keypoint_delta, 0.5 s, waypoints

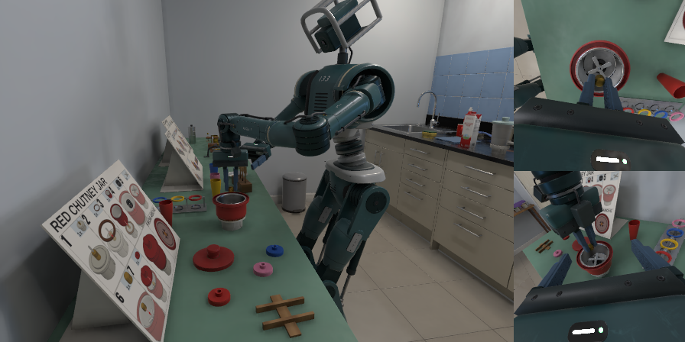R -59 267 1046, -55 30 -78, -81 2 59, 110. L -85 320 948, 0 100 0, -100 0 -6, 17. Base. Camera 463, 0 27 96, 100 0 0

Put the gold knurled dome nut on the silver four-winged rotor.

R511602477515494498506491485 L500513500510500501490500499 B500500500
